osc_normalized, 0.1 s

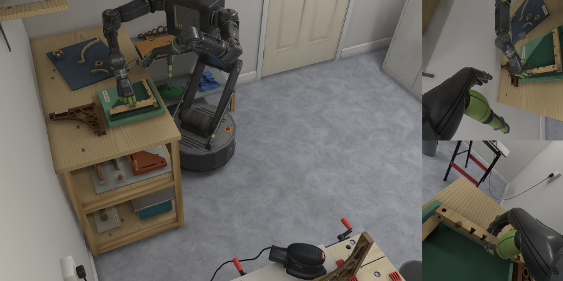R 610 1 85, 1 2 -100, 60 80 2, 15, tips 15 31 124, 24 62 125, 7 62 125, -10 43 58, -22 42 52. L 612 197 360, 40 -13 -91, -1 99 -14, 96, tips 15 12 123, 21 -106 124, 4 -106 125, -13 -107 122, -28 -104 102. Base. Camera 1728 1132 1370, -61 -36 -71, -52 86 0

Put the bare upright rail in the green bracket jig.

[-0.003, 0.008, -0.016, 0.004, 0.007, 0.009, 0.99, 0.000, 0.000, 0.000, 0.000, 0.000, 0.000, 0.000, 0.000, 0.000, 0.000, 0.004, -0.006, 0.000, 0.000, 0.000, 0.000, -0.002, 0.000, 0.000, 0.000, 0.000, -1.00, 0.000, 0.000, 0.000, 0.000, 0.000, 0.000, 0.000, 0.000, 0.000, 0.000, 0.000, 0.000, 0.000, 0.000, 0.000, 0.000, 0.000, 0.000]
